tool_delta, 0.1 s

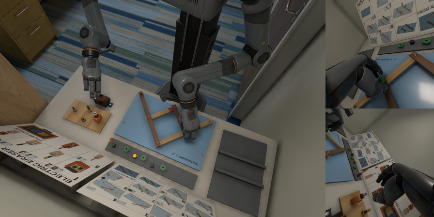R -260 707 452, -18 88 -44, 25 -39 -88, 30, tips 17 23 123, 26 70 124, 6 70 124, -13 40 67. L 117 813 330, -1 100 1, -33 -1 94, 29, tips 17 -24 123, 26 -70 125, 6 -70 125, -13 -40 66. Base. Camera 1696, 2 88 47, 100 -3 0

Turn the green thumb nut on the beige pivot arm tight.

R500500500500500500501t500500500i500500500m500500500r500500499 L500502504501499454499t500500500i500500500m500500500r500500500 B500500500
